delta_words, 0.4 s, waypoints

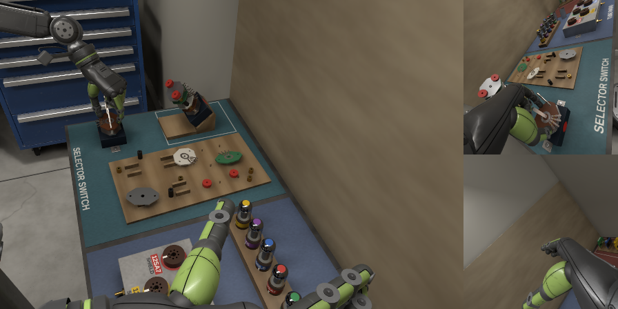R 64 247 161, 56 14 82, 83 -6 -55, 96, tips 15 -12 123, 21 106 124, 4 106 125, -13 107 122, -28 104 102. L -265 615 761, -2 99 -11, -93 2 36, 26, tips 15 -19 124, 16 -75 125, 6 -45 63, -10 -43 56, -22 -42 51. Base. Camera 684, 6 69 72, 100 -9 0

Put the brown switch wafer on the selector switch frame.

R right 0 L down 2 tipaway 0 open 7t500505501i499495501m500501510r500502506l501502507 B500500500
